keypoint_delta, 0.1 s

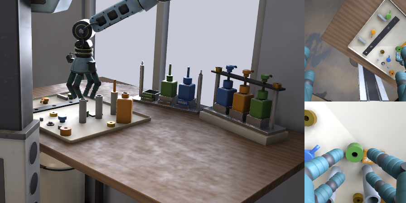R -213 398 1416, 0 100 0, 69 0 73, 29, tips 19 -23 131, 19 23 131, -19 22 131, -19 -22 131. L -473 25 1593, 0 100 0, 100 0 -9, 112, tips 19 66 131, 19 -66 131, -19 -66 131, -19 66 131. Base. Camera 478, 2 28 96, 100 -6 0

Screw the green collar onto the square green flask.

R503503497497501495503501502t500500500i500500500m500500500r500500500 L501500500 B500500500
